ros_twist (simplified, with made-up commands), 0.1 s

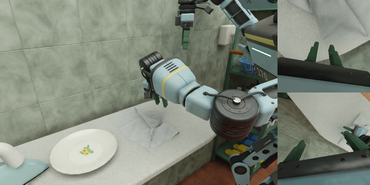R 458 -19 1171, 0 0 -100, 0 100 0, 110. L 545 102 942, -16 -37 -92, 88 -47 3, 29. Camera 504 785 1287, 18 -90 -40, -98 -19 -3

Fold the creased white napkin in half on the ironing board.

right_twist: {linear: {x: 0.000, y: 0.000, z: 0.000}, angular: {x: 0.00, y: 0.00, z: 0.00}}
right_gripper: {position: 0.110}
left_twist: {linear: {x: -0.019, y: -0.016, z: -0.063}, angular: {x: 0.01, y: 0.00, z: 0.60}}
left_gripper: {position: 0.029}
